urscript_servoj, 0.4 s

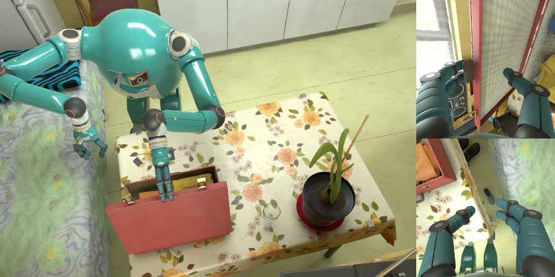R joints 122 58 -85 111 -89 80 -10, 499 -85 178, 22 1 -98, 0 -100 -1, 37, tips 0 -28 146, 12 26 147, -12 26 147. L joints 84 44 -19 96 18 -96 44, 716 259 333, 83 23 -51, -49 -14 -86, 64, tips 0 41 145, 12 -40 147, -12 -40 146. Torso joints 406. Base. Camera 1125 465 1290, -54 -9 -84, -8 100 -5
servoj([2.1230, 1.0086, -1.4762, 1.9395, -1.5500, 1.3901, -0.1670]) # right
rq_move(181) # right
set_thumb([0.000, -0.028, 0.146]) # right
set_index([0.012, 0.026, 0.147]) # right
set_middle([-0.012, 0.026, 0.147]) # right
servoj([1.4700, 0.7715, -0.3255, 1.6753, 0.3102, -1.6729, 0.7668]) # left
rq_move(126) # left
set_thumb([0.000, 0.041, 0.145]) # left
set_index([0.012, -0.040, 0.147]) # left
set_middle([-0.012, -0.040, 0.146]) # left
set_torso([0.406])
set_base([0.000, 0.000, 0.0000])

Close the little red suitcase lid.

rq_move(180) # right
set_thumb([0.000, -0.028, 0.145]) # right
set_index([0.012, 0.027, 0.147]) # right
servoj([1.4261, 0.7763, -0.3139, 1.8174, 0.3077, -1.7698, 0.8049]) # left
rq_move(179) # left
set_thumb([0.000, 0.027, 0.146]) # left
set_index([0.012, -0.026, 0.147]) # left
set_middle([-0.012, -0.026, 0.146]) # left
set_base([0.000, 0.000, 0.0001])
